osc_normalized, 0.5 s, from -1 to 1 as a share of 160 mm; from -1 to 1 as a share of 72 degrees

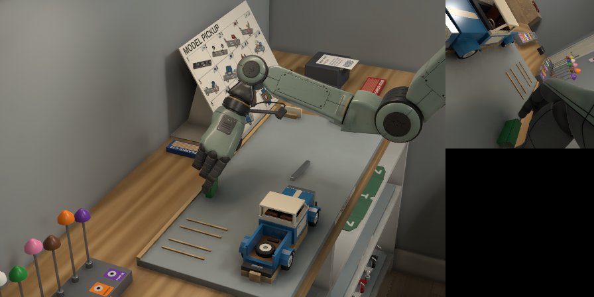R 654 263 60, 33 9 -94, -28 96 0, 38, tips 19 17 149, 19 95 150, 8 52 90, -13 48 80. Camera -189 1365 937, 51 -70 -50, -81 -59 -2

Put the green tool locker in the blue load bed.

[0.002, -0.002, -0.007, 0.000, 0.000, 0.000, 0.48, 0.000, 0.031, 0.000, 0.001, -0.032, 0.000, 0.000, 0.000, 0.000, 0.000, 0.000, 0.000]
